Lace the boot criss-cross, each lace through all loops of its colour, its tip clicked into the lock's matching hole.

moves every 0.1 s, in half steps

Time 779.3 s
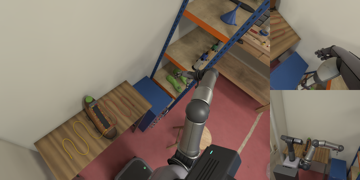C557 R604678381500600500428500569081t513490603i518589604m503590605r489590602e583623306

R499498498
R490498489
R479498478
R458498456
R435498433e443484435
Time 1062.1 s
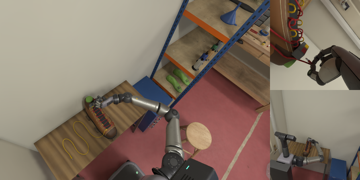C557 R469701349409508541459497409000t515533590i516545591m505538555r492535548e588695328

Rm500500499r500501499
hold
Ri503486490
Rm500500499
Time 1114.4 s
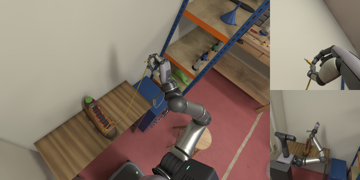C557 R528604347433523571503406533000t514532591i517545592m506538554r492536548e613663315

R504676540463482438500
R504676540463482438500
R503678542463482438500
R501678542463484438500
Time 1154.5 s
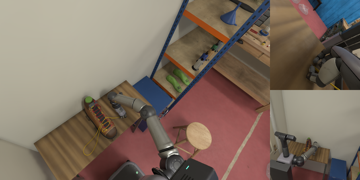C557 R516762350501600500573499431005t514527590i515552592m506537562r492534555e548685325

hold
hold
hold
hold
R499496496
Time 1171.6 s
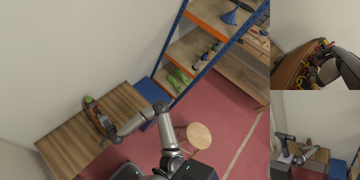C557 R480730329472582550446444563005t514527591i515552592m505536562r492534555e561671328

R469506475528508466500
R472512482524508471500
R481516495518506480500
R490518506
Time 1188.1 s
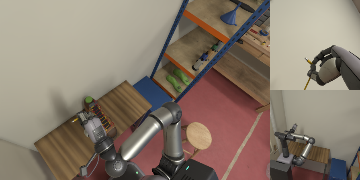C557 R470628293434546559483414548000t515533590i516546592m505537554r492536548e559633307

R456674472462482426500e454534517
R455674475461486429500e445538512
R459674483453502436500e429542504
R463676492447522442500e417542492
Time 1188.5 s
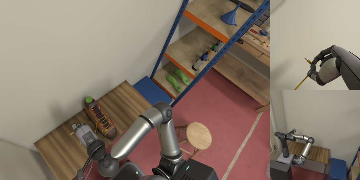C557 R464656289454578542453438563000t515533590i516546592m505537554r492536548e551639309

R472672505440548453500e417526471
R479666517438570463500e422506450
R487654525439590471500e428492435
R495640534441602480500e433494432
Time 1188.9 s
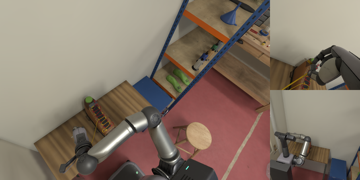C557 R461682291484596524471472592000t515533590i516546592m505537554r492536548e539642304

R500622537445610487500e437504440
R506606541448614494500e442520460
R509588542452616502500e451528472
R513574543457618507500e462538494
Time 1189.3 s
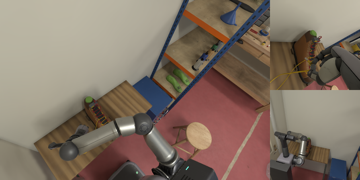C557 R462699297495600502529499596000t515533590i516546592m505537554r492536548e529643296

R516556542463620513500
R520544541469620516500
R523536539472620519500
R525532538472622519500
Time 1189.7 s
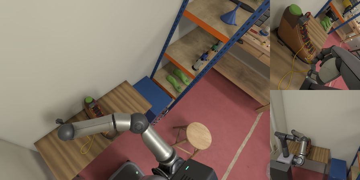C557 R464706303484598491579518559000t515533590i516546592m505537554r492536548e527650299

R525528538473622522500
R526528540473622522500
R532526550469618529500
R541524563467612537500
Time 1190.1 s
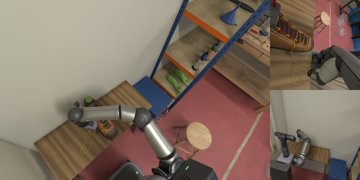C557 R468711310465593493594535498000t515533590i516546592m505537554r492536548e532654307

R553522579468600551500
R562520587469586560500
R555528581477564554500
R543540565485544541500
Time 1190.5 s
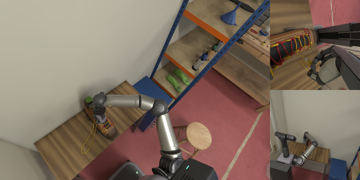C557 R475714323439579500570555454000t515533590i516546592m505537554r492536548e554656322

R522554547491524525500
R510562534
R502562523
R501556519
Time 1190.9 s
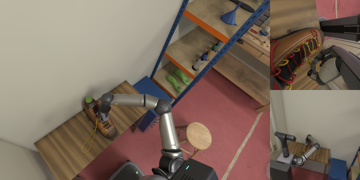C557 R477723329433574503562558447000t515533590i516546592m505537554r492536548e562662326

R501538513
R502522507
hold
hold
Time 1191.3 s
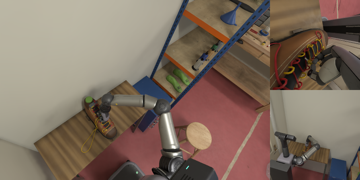C557 R477727330433574503562558447000t515533590i516546592m505537554r492536548e561664326

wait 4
R499496496
hold
hold
R499502502502504499500
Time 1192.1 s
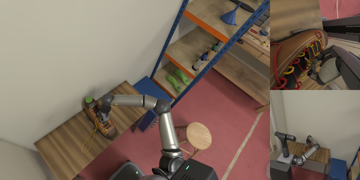C557 R477727330433574503562558447000t515533590i516546592m505537554r492536548e561664326

R500508506507508496500
R499510512510516494500
R499510512513522491500
R500508515515526492500
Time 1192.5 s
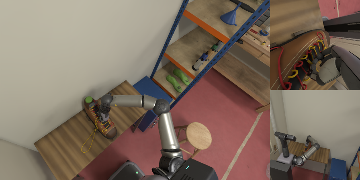C557 R477729332436576512559559445000t515533590i516546592m505537554r492536548e560663326

R500506515515528492500
R504504516512528493500
R506504516510528492500
R506504516508526494500
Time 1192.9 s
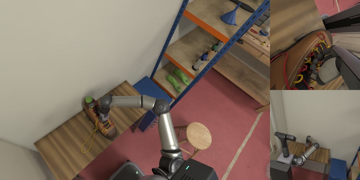C557 R478730335442577526553560441000t515533590i516546592m505537554r492536548e559661325

R506502516507524496500
hold
R503500505502510499500
hold
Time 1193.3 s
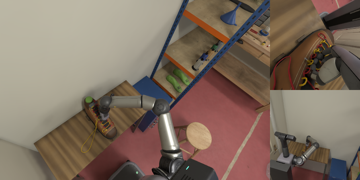C557 R479730337445577533549561438000t514533590i516546592m505537554r492536548e558660325

hold
hold
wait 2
R500500500505502495500
R502500499510504492500
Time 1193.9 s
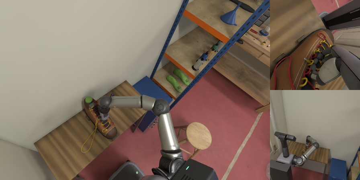C557 R479730338446577533549561437000t514533590i516546592m505537554r492536548e558660324

R501500498513506489500
R501500498514506487500
R501498498511504490500
Rt501503498
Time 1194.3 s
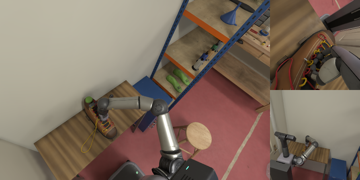C557 R479730338452578540551562440000t514533590i516546592m505537554r492536548e555658323

Rt501503499r500500501
Ri500497498m500500501
Ri500496498
hold
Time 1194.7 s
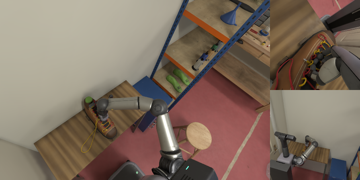C557 R479730338453578541551563441000t514532590i516546592m505537555r492536549e554658322

Rt501504498
Rt501503499i501497499
Rt501502499
Rt501500499i500500499m500500502r500499502
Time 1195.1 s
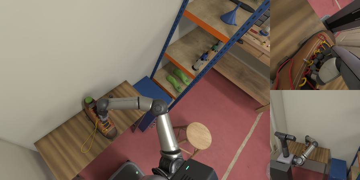C557 R479730338453578541551563441000t514532591i516546592m505537555r492536549e554658322

R502498499t500497500i499504500m500500505r500499504
Rt500495500i499506500m500500505r500499505
R503496497t500495500i499506500m500500503r500499504
Rt501495501m500500502r500499503
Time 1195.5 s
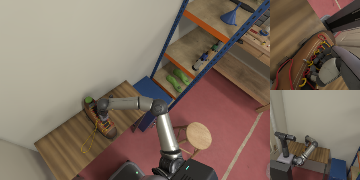C557 R479730338453578541551563441002t514529590i515551592m505537560r492534554e555658322

Ri500501500m500500502
Rt502497501
hold
R503492495
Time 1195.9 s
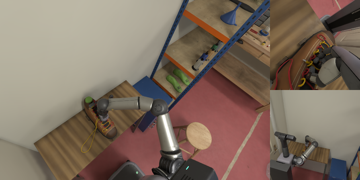C557 R479730337453578541551563441005t514527590i515552592m505537562r492534555e555658322

R506486493
R511482490
R511482489t501499500e515498504
Rt500500499e512500503
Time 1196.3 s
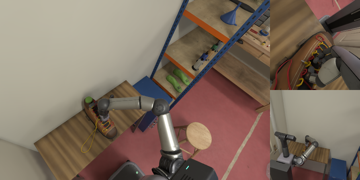C557 R481728337452578541551563441007t515525591i515552592m505537562r492534555e556656322

R504492493t500501500
R501496496t499502500
hold
hold
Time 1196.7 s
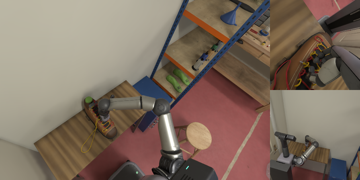C557 R481727336452578541551562441005t515527591i515552592m505537562r492534555e557657323

R505498503495490505500
R510500511489480510500
R517504521480466520500
R521508530477456525500
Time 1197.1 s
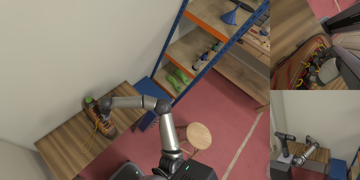C557 R482727337447577534553562442005t514527591i515552592m505537562r492534555e561659324

R515512529477460523500
R504516522483468518500
R493518512
R486518505
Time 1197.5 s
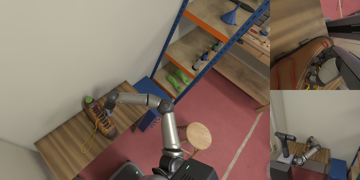C557 R483730341434574514557562446005t514527591i515552592m505537562r492534555e566665327

R487512503
hold
hold
hold
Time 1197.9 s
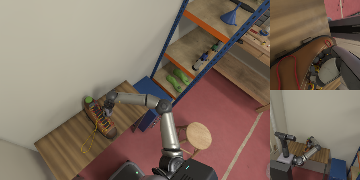C557 R481731341433573513557562446005t514527591i515552592m505537562r492534555e565666328

hold
Rt500504500i500495500
hold
Ri500495500
Rt500503500i501495500
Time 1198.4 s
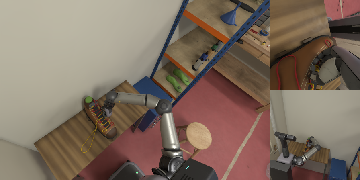C557 R481731341433573513557562446000t514531591i515547592m505537562r492534555e564666327

Rt500503500i501495499
Rt500503500i501495499
Rt500500499i500498499
Rt501502498i501497498m500500498r500500498
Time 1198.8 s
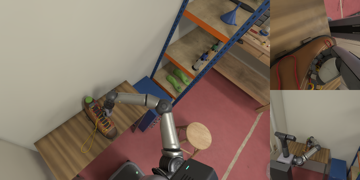C557 R482731341433573513557562446000t514532591i516544592m505537562r492534555e564666328

Rm500500497
Rt501504498i501496497r500500497
Ri500496498m500500497
Rr500500498
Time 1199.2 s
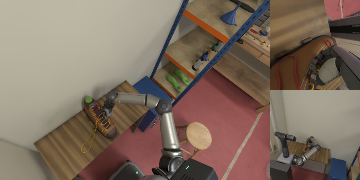C557 R481731341433573513557562446000t515532590i516544592m505537558r492534552e564666327

Rm500500497r500500498
R502500501503502497500
R505500505508508494500
R509502513513514489500m500500499r500501498
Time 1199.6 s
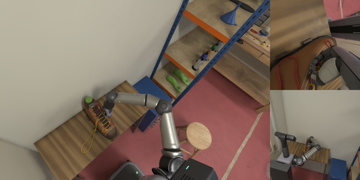C557 R482732342435574516557562446000t515532590i516544592m506537556r492534551e564666327

R511502520517518484500
R516504525517518484500
R517506529
R517506529
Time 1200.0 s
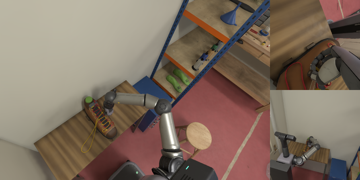C557 R484733346442577527557562446000t515532590i516544592m506537555r492535549e562664327

R516506527
R513504520t500502499i501497498
Rm500500501r500500501
hold
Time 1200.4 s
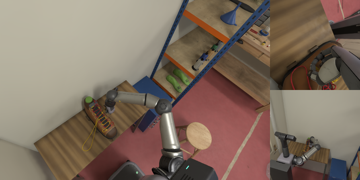C557 R486733350443577527557562446000t515532590i517544592m506537556r492535549e563665327

hold
hold
R515504504495500495500
R535512509489500489500
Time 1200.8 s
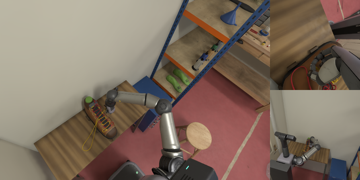C557 R487734350443578527558561446000t515532590i517544592m506537556r492535550e563665327

R567524522479500478500
R593536531469500469500
R616546537461500461500
R628550541456500455500
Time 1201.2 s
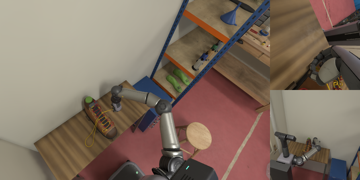C557 R502740355457589513566542438000t515532590i517544592m506537556r492535550e565668328

R634554542455500453500
R630554539457500453500
R603558519467502454500
R565558497478502457500
